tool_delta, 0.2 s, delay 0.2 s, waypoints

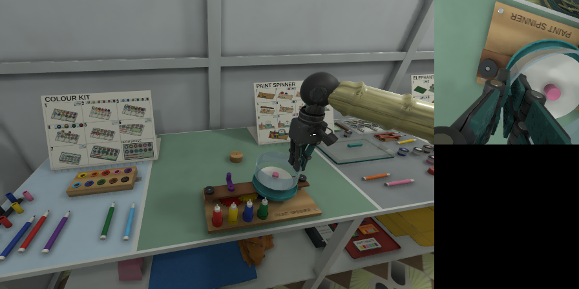R 254 370 471, 0 100 1, -98 0 -17, 5. Base. Camera 1305, 0 54 84, 100 0 0

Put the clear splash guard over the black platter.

R502501513499501500495 B500500500
